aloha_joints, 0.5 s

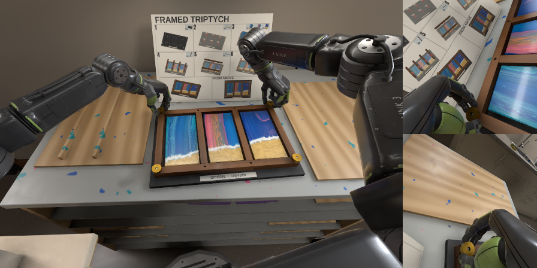R joints 98 36 -115 60 -93 108 -32, 531 -400 52, 0 1 -100, -61 -79 -1, 17, tips 14 30 124, 23 61 125, 6 64 125, -9 40 60, -21 40 54. L joints 81 18 -82 70 80 -55 0, 598 -15 53, 1 0 -100, -61 79 0, 18, tips 16 -31 124, 24 -63 125, 5 -63 125, -9 -40 61, -21 -40 55. Torso joints 379. Base. Head -16 50. Camera 99 -22 494, 62 -17 -77, -27 -96 0
[1.418, 0.306, -1.435, 1.227, 1.394, -0.955, -0.004, 0.18, 0.016, -0.031, 0.124, 0.024, -0.063, 0.125, 0.005, -0.063, 0.125, -0.009, -0.040, 0.061, -0.021, -0.040, 0.055, 1.709, 0.629, -2.004, 1.049, -1.625, 1.876, -0.559, 0.18, 0.014, 0.030, 0.124, 0.023, 0.061, 0.125, 0.006, 0.064, 0.125, -0.009, 0.040, 0.060, -0.021, 0.040, 0.054, 0.379, 0.000, 0.000, 0.000, -0.272, 0.871]

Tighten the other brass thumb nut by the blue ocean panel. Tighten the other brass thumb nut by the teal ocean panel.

[1.392, 0.265, -1.361, 1.092, 1.576, -1.021, -0.410, 0.22, 0.016, -0.028, 0.125, 0.024, -0.066, 0.125, 0.005, -0.066, 0.125, -0.009, -0.040, 0.059, -0.021, -0.040, 0.055, 1.670, 0.576, -1.973, 0.882, -1.551, 1.942, -0.451, 0.21, 0.015, 0.028, 0.124, 0.023, 0.064, 0.125, 0.006, 0.067, 0.125, -0.009, 0.040, 0.059, -0.021, 0.040, 0.054, 0.379, 0.000, 0.000, 0.000, -0.270, 0.871]
